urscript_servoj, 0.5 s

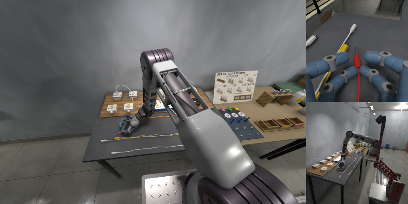R joints -19 68 102 83 61 -78, 633 367 28, -30 81 -50, 94 34 0, 22, tips 18 -19 131, 18 19 130, -18 12 147, -18 -7 144. Torso joints 517. Base. Head -6 45. Camera 231 182 692, 71 -7 -70, -10 -100 0
servoj([-0.3230, 1.1927, 1.7733, 1.4434, 1.0595, -1.3669])
rq_move(210)
set_thumb([0.018, -0.019, 0.131])
set_index([0.018, 0.019, 0.130])
set_middle([-0.018, 0.012, 0.147])
set_ring([-0.018, -0.007, 0.144])
set_torso([0.517])
set_base([0.000, 0.000, 0.0000])
set_head([-0.1000, 0.7801])

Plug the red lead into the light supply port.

servoj([-0.3230, 1.1933, 1.7723, 1.4431, 1.0591, -1.3661])
set_index([0.018, 0.020, 0.131])
set_middle([-0.018, 0.004, 0.143])
set_ring([-0.018, 0.003, 0.144])
set_base([0.000, 0.000, 0.0002])
set_head([-0.1013, 0.7796])
